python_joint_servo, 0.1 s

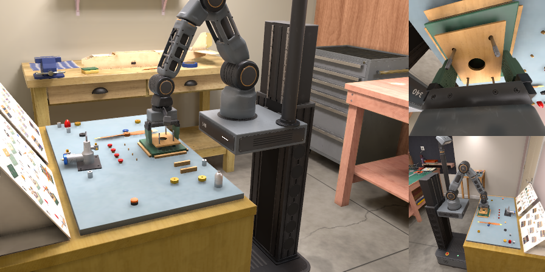R joints -6 22 132 1 26 96, 390 38 57, 0 1 -100, 100 -1 0, 89. Torso joints 532. Base. Camera 852 1285 550, -42 -84 -34, -90 44 2
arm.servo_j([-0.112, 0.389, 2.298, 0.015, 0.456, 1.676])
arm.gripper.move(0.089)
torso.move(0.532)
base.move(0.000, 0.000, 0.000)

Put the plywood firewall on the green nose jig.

arm.gripper.move(0.094)
base.move(0.000, 0.000, 0.001)
